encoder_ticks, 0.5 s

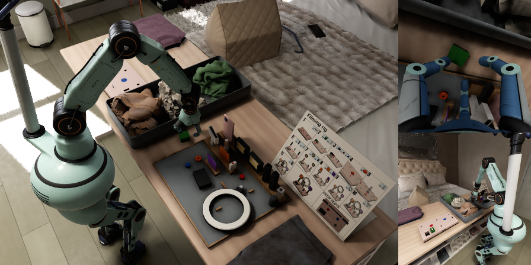R joints 38 30 112 27 36 -27, 365 -250 871, 9 15 -98, 83 -55 0, 61, tips 0 -38 146, 33 20 147, -33 19 146. Torso joints 266. Base. Camera -498 -999 2098, 53 42 -74, 62 -78 -1
2485,2385,3317,2351,2462,1744,61,0,-38,146,33,20,147,-33,19,146,266,0,0,2048

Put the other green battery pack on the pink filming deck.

2485,2384,3318,2351,2462,1744,65,0,-56,147,29,17,149,-29,17,148,266,0,0,2048
